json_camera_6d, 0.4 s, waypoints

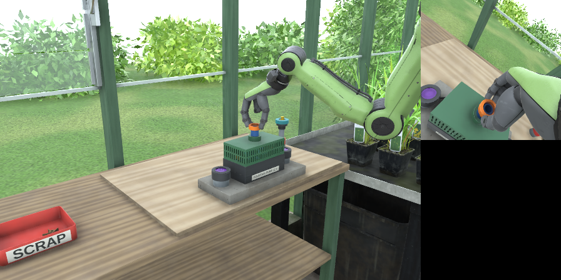R 136 -50 1075, -1 96 29, -69 -22 69, 30, tips 15 23 124, 25 68 126, 7 68 125, -10 42 56. Base. Camera 486, -2 -95 -31
{"arm": {"position": [0.136, -0.050, 1.075], "rotation": [-0.724, 0.190, -0.663, -0.690, -0.220, 0.689], "gripper": 0.030, "thumb": [0.015, 0.023, 0.124], "index": [0.025, 0.068, 0.126], "middle": [0.007, 0.068, 0.125], "ring": [-0.010, 0.042, 0.056]}, "base": [0.000, 0.000, 0.000]}

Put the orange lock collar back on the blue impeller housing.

{"arm": {"position": [0.137, -0.035, 1.080], "rotation": [-0.718, 0.192, -0.669, -0.696, -0.217, 0.684], "gripper": 0.015, "thumb": [0.016, 0.040, 0.120], "index": [0.023, 0.059, 0.124], "middle": [0.006, 0.060, 0.122], "ring": [-0.010, 0.043, 0.056]}, "base": [0.000, 0.000, 0.000]}
